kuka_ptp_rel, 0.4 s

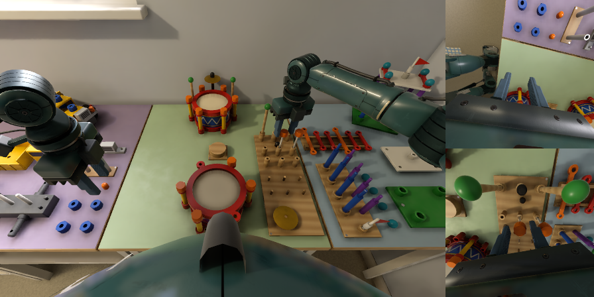R joints 76 28 -80 65 78 -88 21, 579 -199 114, 0 0 -100, 26 -97 0, 40. L joints 105 70 -108 130 91 -84 -31, 342 270 189, 1 0 -100, 100 0 1, 36. Torso joints 375. Base. Head 0 48. Camera 108 0 553, 67 0 -74, 0 -100 0

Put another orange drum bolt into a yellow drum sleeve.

R: PTP_REL {A1 0.01, A2 0.10, A3 0.03, A4 0.26, A5 -0.01, A6 -0.08, A7 0.14}
R: GRIP(18.2)
